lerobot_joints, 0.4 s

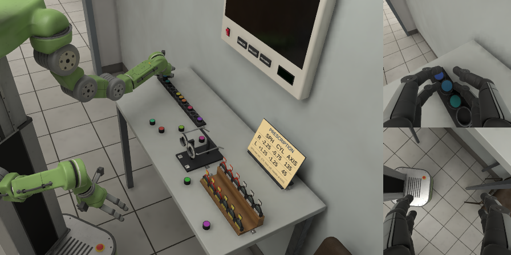R joints -15 -39 71 86 142 142 139, 384 -41 105, 4 31 -95, 99 12 9, 126, tips 18 -74 147, 18 74 147, -18 74 147, -18 -74 147. L joints 79 22 27 44 -9 -62 143, 123 885 56, -22 70 -68, 95 31 0, 20, tips 18 18 146, 18 -18 146, -18 -19 147, -18 19 148. Torso joints 698. Base. Camera 945 -613 1100, -31 70 -64, 91 42 3
{"right_j1.pos": -14.8, "right_j2.pos": -38.6, "right_j3.pos": 71.1, "right_j4.pos": 85.9, "right_j5.pos": 142.2, "right_j6.pos": 142.4, "right_j7.pos": 138.9, "right_grip.pos": 100, "right_thumb_x.pos": 18.4, "right_thumb_y.pos": -73.8, "right_thumb_z.pos": 146.7, "right_index_x.pos": 18.4, "right_index_y.pos": 73.7, "right_index_z.pos": 146.7, "right_middle_x.pos": -18.4, "right_middle_y.pos": 73.7, "right_middle_z.pos": 146.7, "right_ring_x.pos": -18.4, "right_ring_y.pos": -73.7, "right_ring_z.pos": 146.7, "left_j1.pos": 79.1, "left_j2.pos": 22.1, "left_j3.pos": 27.2, "left_j4.pos": 44.4, "left_j5.pos": -9.0, "left_j6.pos": -62.4, "left_j7.pos": 143.4, "left_grip.pos": 16, "left_thumb_x.pos": 18.4, "left_thumb_y.pos": 18.2, "left_thumb_z.pos": 146.3, "left_index_x.pos": 18.4, "left_index_y.pos": -17.9, "left_index_z.pos": 146.1, "left_middle_x.pos": -18.4, "left_middle_y.pos": -19.2, "left_middle_z.pos": 146.9, "left_ring_x.pos": -18.4, "left_ring_y.pos": 19.1, "left_ring_z.pos": 147.6, "t1.pos": 697.8, "forward.pos": 0.0, "left.pos": 0.0, "turn_left.pos": 0.0}

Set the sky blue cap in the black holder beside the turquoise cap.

{"right_j1.pos": -14.8, "right_j2.pos": -38.6, "right_j3.pos": 71.1, "right_j4.pos": 85.9, "right_j5.pos": 142.2, "right_j6.pos": 142.4, "right_j7.pos": 138.9, "right_grip.pos": 100, "right_thumb_x.pos": 18.4, "right_thumb_y.pos": -73.8, "right_thumb_z.pos": 146.7, "right_index_x.pos": 18.4, "right_index_y.pos": 73.6, "right_index_z.pos": 146.7, "right_middle_x.pos": -18.4, "right_middle_y.pos": 73.6, "right_middle_z.pos": 146.7, "right_ring_x.pos": -18.4, "right_ring_y.pos": -73.6, "right_ring_z.pos": 146.7, "left_j1.pos": 79.2, "left_j2.pos": 22.6, "left_j3.pos": 26.3, "left_j4.pos": 43.7, "left_j5.pos": -9.7, "left_j6.pos": -61.2, "left_j7.pos": 143.6, "left_grip.pos": 18, "left_thumb_x.pos": 18.4, "left_thumb_y.pos": 20.2, "left_thumb_z.pos": 147.3, "left_index_x.pos": 18.4, "left_index_y.pos": -19.9, "left_index_z.pos": 147.1, "left_middle_x.pos": -18.4, "left_middle_y.pos": -9.1, "left_middle_z.pos": 144.0, "left_ring_x.pos": -18.4, "left_ring_y.pos": 9.1, "left_ring_z.pos": 143.6, "t1.pos": 697.8, "forward.pos": -0.2, "left.pos": 0.0, "turn_left.pos": 0.0}
